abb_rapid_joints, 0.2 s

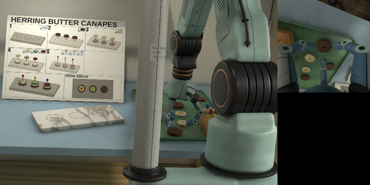R joints -9 23 127 -3 22 -66, 357 57 39, -1 0 -100, 23 97 0, 52, tips 0 -34 135, 30 17 135, -30 17 135. Torso joints 270. Base. Camera -916 326 604, 93 -11 -34, -9 -99 7
MoveAbsJ [-8.5,22.8,127.0,-2.9,22.5,-65.7], vmax, fine, tool0;
g_MoveTo 52.3;
Set_thumb [0.0,-34.1,135.0];
Set_index [29.6,17.0,135.2];
Set_middle [-29.6,17.0,135.2];
Set_torso [269.7];
Set_base [0.0,0.0,0.0];

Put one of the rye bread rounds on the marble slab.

MoveAbsJ [-8.6,23.5,127.0,-3.0,21.7,-65.5], vmax, fine, tool0;
g_MoveTo 52.2;
Set_thumb [0.0,-33.9,135.5];
Set_index [29.3,17.5,135.3];
Set_middle [-29.3,17.5,135.3];
